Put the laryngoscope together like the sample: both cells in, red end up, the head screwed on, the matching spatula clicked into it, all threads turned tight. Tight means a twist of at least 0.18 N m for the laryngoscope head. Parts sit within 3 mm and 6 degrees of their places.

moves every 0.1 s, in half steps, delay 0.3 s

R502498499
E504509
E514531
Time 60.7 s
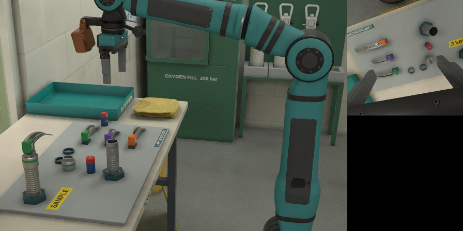C522 R455606584500600500474500403110

E525555
E530566
E525554
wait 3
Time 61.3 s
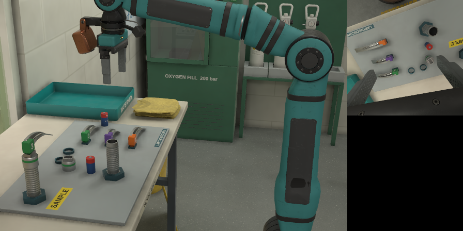C522 R455606584500600500474500403110

hold
hold
hold
R495514495502486508460
R488530493502472516460
R480546489502462524460
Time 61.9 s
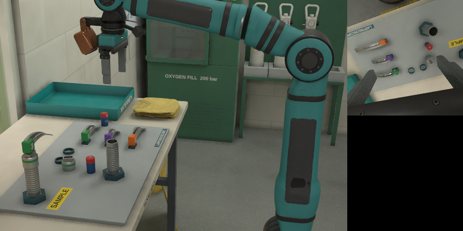C522 R455606584500600500474500403110

R477550489502456526466
R476552488500456528500
R477552488501454526500
R477554487497456528500
R480552488497456528500
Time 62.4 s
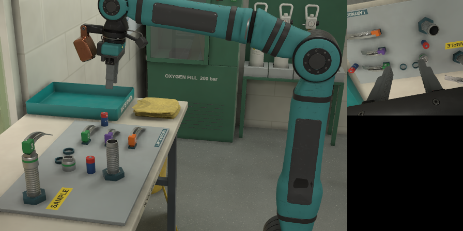C522 R452613583489599500493499400046

R479554488494456528500
R480552487494454527500
R480552486490454527500
R483552485491454526500
R484552484489456526500
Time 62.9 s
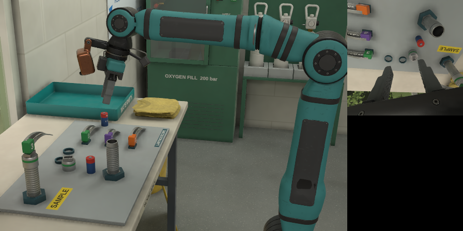C522 R447624580472596492523499403046

R485554483488456523500
R486552484485456522500
R487552483484456521500
R488552482483454522500
R489552482482454521500
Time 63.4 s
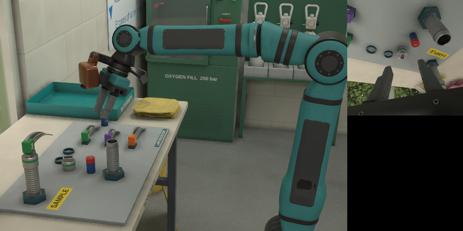C522 R443634577461589476552499414046

R491552480481454520500
R491552480479456519500
R492550477478456518500
R492548475477456516500
R493546473478456514500
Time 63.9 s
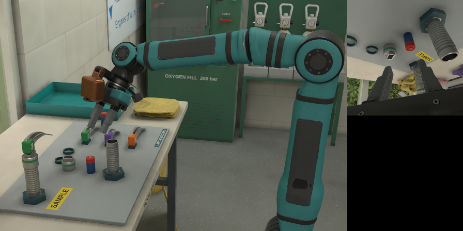C522 R441645574461580454575499434046

R494542473479460511500
R497528479484470509500
hold
R502504495
hold
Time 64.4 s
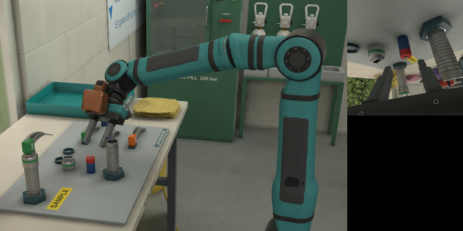C522 R439654569469568433591500458046

hold
hold
R497516486
R491532473
R488544464
R488542464
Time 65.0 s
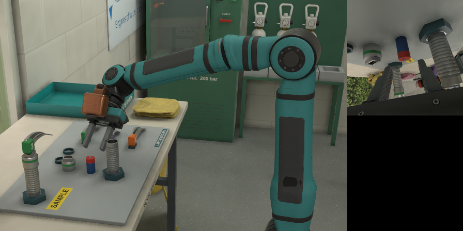C522 R439656568472565430593500463046

R492528475
hold
R500504494
hold
hold
